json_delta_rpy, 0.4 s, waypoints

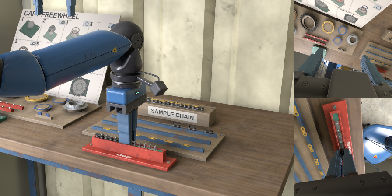R 361 -381 49, 0 0 -100, -99 17 0, 10. L 616 -67 294, 0 0 -100, 0 -100 0, 94. Base. Camera -433 -676 420, 91 29 -31, 30 -95 0

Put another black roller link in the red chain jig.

{"right": {"position": {"x": -0.2, "y": 0.1, "z": -2.1}, "rotation": {"roll": 0.0, "pitch": -0.1, "yaw": 0.0}, "grip": 0.26}, "left": {"position": {"x": -0.2, "y": 0.1, "z": 0.1}}, "base": {"forward": 0.1, "left": 0.0, "turn_left": 0.0}}
